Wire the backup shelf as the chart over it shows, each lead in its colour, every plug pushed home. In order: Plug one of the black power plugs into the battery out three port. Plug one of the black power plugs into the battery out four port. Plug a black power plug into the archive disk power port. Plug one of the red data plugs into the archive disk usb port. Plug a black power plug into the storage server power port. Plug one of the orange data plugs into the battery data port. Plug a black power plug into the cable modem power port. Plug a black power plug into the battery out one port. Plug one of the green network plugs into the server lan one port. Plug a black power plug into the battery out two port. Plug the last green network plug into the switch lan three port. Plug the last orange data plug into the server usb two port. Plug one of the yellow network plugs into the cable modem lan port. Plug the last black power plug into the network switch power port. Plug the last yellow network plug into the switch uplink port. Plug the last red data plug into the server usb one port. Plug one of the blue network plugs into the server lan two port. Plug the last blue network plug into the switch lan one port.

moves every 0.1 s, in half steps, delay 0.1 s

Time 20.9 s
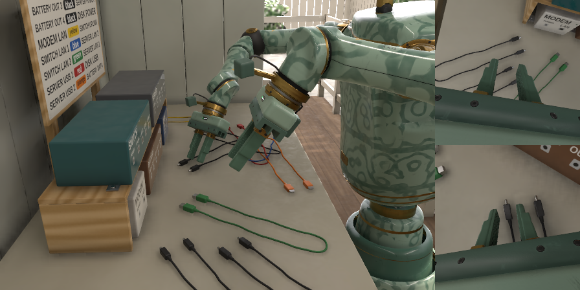C523 R479620508462582458426500567028e527553595 L505573406443582499498500600030e597537369

hold
R498508498
R498518496500500502500
R498520498
R500518500
R502516500
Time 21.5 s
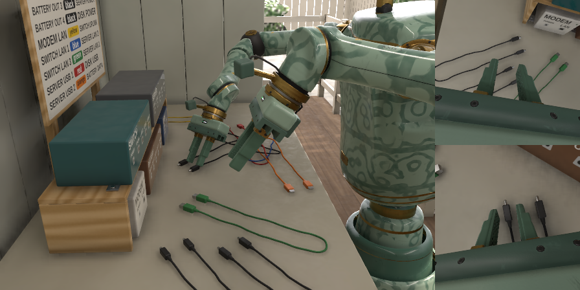C523 R478624508461582458426500567028e526555594 L505573406443582499498500600030e597537369

R502512500
R500510500
R500510500
hold
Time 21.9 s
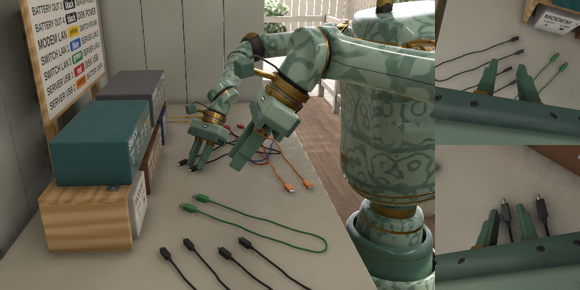C523 R478626508461582458426500567028e526556594 L505573406443582499498500600030e597537369

hold
hold
R502508500500500498472
hold
